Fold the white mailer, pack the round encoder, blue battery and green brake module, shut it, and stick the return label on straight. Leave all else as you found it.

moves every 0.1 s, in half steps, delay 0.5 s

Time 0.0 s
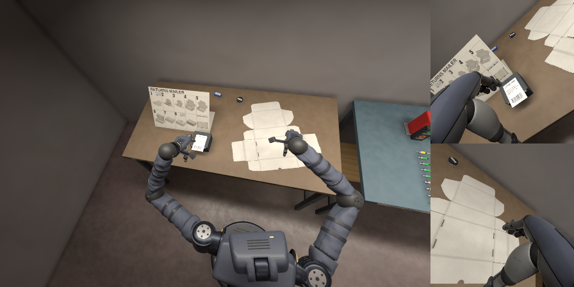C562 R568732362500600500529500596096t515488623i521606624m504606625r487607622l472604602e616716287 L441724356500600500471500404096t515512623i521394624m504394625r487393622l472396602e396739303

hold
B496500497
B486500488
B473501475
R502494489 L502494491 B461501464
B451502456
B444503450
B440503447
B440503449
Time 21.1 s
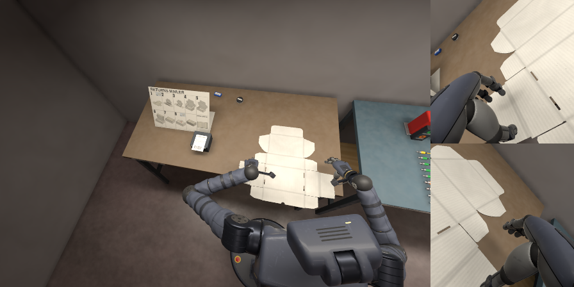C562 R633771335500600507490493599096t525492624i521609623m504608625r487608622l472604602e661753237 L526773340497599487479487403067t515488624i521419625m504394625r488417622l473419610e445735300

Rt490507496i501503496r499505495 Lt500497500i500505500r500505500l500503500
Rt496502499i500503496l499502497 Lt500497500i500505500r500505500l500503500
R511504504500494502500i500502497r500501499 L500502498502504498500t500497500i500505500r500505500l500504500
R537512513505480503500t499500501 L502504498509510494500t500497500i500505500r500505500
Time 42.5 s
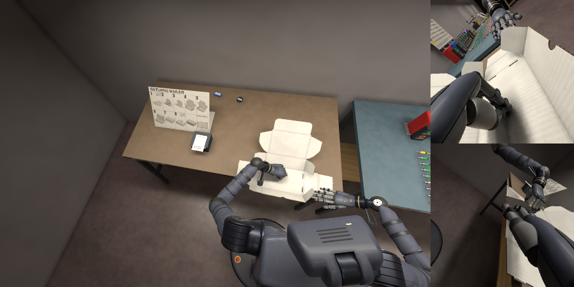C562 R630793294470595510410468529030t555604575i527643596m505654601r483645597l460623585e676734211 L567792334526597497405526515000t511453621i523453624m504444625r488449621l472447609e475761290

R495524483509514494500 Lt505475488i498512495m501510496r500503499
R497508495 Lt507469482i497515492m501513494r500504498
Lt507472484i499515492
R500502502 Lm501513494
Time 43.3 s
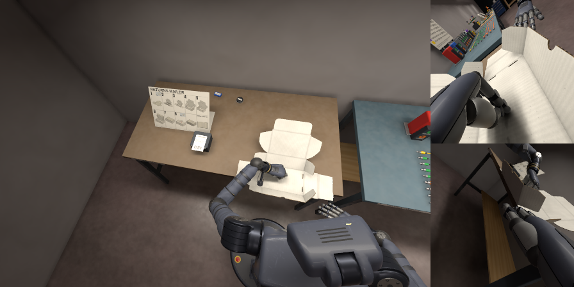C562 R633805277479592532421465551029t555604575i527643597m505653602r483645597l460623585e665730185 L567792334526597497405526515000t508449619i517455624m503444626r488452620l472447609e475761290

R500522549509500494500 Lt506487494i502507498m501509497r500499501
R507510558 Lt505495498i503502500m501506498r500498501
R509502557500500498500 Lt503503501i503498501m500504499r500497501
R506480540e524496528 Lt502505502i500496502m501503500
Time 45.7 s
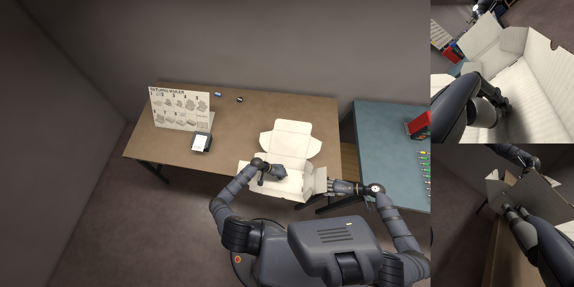C562 R630793313470595509409469527028t555604575i527643596m505651604r482645598l460623585e673742229 L567792334526597497405526515000t511451621i523454624m503443626r488447621l472447609e475761290

R547496491503500505500m499505494 Lm500503499r500499500
R574518483505500515500m499503495 Li501496501m500504499
R576536483504500518500 Lt501502501i501497501
R572532483503502514500m500501499e507488474 Lr500499500
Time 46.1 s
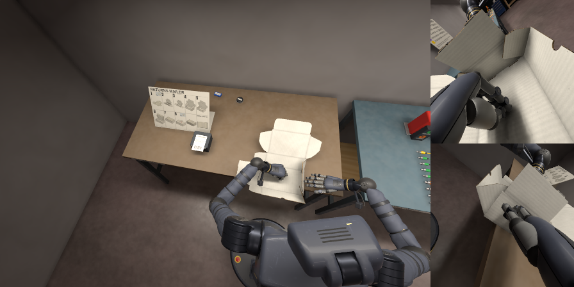C562 R620788315484599505406483528029t555604575i527643596m504652604r482645597l460623585e673741234 L567792334526597497405526515000t511451620i523454624m504444626r488446621l472447609e475761290

R570512484502504508500m501498503
R576486481500504502500m501497504
R577462476500504498500m501497504 L493518497r500499500
R562436485496504493500 L493494497
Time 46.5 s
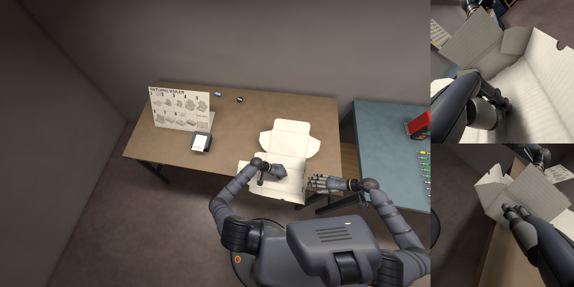C562 R627788314482598506406481528031t555604575i527643596m504656599r482645597l460623585e675739231 L567792335526597497405526515000t511452620i523454624m504443626r488445621l472447609e475761290

R538416496496502489500m500499501 L491466498
R517408503495502487500 L490442502r500499500
R503410504493502485500 L486440503500498502500e493490514
R491416504493504487500 L473440509500494502500e486490511
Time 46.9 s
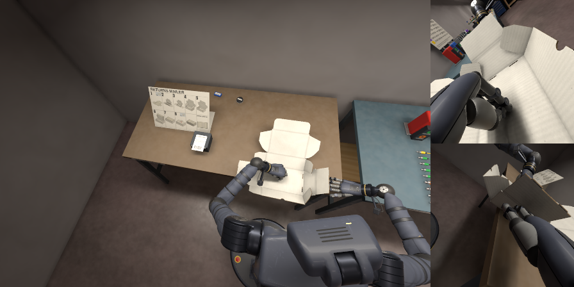C562 R643790310475596508408473530030t555604575i527643596m504655600r482645597l460623585e678735226 L567792334526597497405526515000t511452620i523454624m504444626r488444621l472447609e475761290

R477420507496506489500 L457438519500488502500t500500501r500499500
R457424511496504489500 L438442529500486502500i499500500
R442430514496504489500 L425448535498488500500
R434442517496504493500 L418460539498488500500r500499500
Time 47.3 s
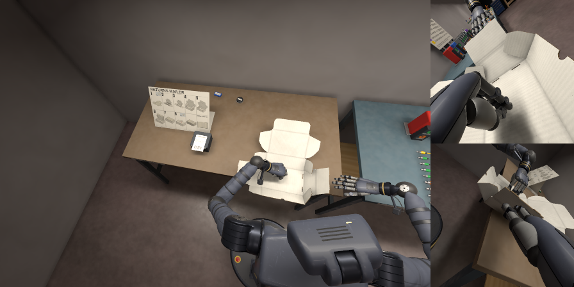C562 R653773308482598507407481532029t555604575i527643596m505653602r482645597l460623585e684722222 L565785334524597497404524515000t512453620i524451625m504445626r488443621l472447609e473760292

R433452522497502496500 L420474538500488502500
R432456526500502498500 L426490537500490502500i500501500
R428460529500502498500 L428500537498492502500r500499500
R423466532500502498500 L428506537499492504500
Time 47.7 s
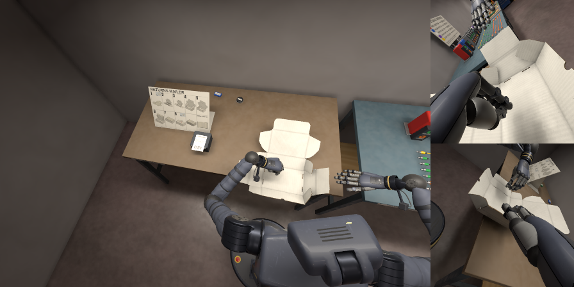C562 R648755309492600503407492536029t555604575i527643596m505653602r482645597l460623585e687715225 L556771338523597499403523508000t512453621i524451625m504445626r488442621l472447609e467756294

R417470535500502498500 L428512539501492504500i499501500
R412478540500502498500 L429518541501492504500r500499500
R414486540499502496500 L429524541498494502500
R446492525500502498500 L429532543498494502500
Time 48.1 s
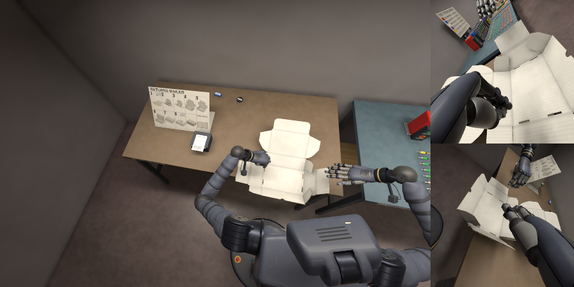C562 R633743314497600501408497538029t555604575i527643596m504653602r482645597l460623585e685720237 L539765347523597501403523499000t511453621i523451625m504445626r488441621l472447609e456751293

L427540543501492504500r500499500
R502500498 L427548543501492504500
L433552540501494504500
L458534525r500499500
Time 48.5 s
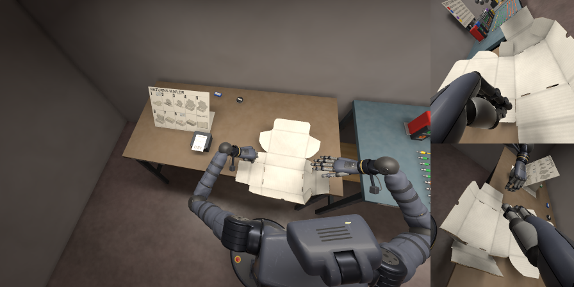C562 R615737321499600500408499540029t555604575i527643596m504653602r482645597l460623585e678725256 L523767355520598502402520493000t511453621i523451625m504445626r488440621l472447609e450746291

hold
hold
Lr500499500
L502500500
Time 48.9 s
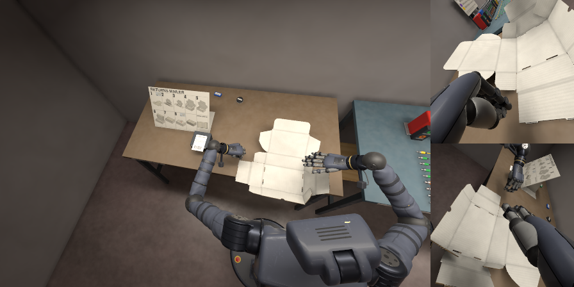C562 R608736324500600500409500540029t555604575i527643596m504653602r482645597l460623585e675726264 L506776365518598502402518488000t511453621i523451625m504445626r488439621l472447609e447745291

L500502500500498500500
Lr500499500
L500500500
hold
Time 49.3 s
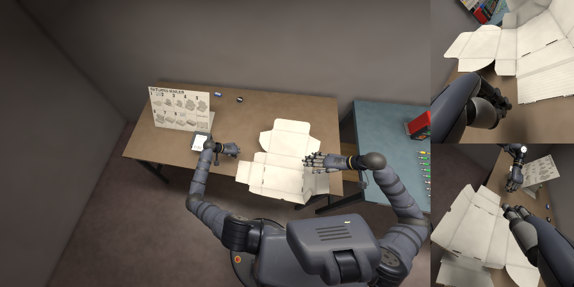C562 R608736324500600500409500540029t555604575i527643596m504653602r482645597l460623585e675726264 L501781368517598502402517487000t511453621i523451625m504445626r488438621l472447609e448744292

Lr500499500
hold
hold
Lt503500500i501493502m500501499
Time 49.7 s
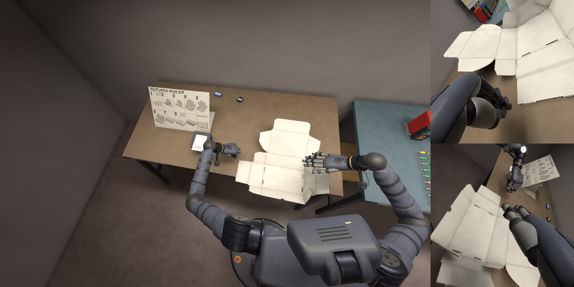C562 R608736324500600500409500540029t555604575i527643596m504653602r482645597l460623585e675726264 L501781368517598503403517486000t511453621i523451625m504445626r488438621l472447609e448744291

Lt524489495i503474504m500489504r499494502l500499500
Lt541477485i506442498m499453505r498472503l496491502
Lt543464470i505422478m500424492r496443494l486466499
Lt524459461i503435469m501420474r496433479l485446487
Lt504464464i499463474r497454479l492449480
Lt497479477m501479483l498468481
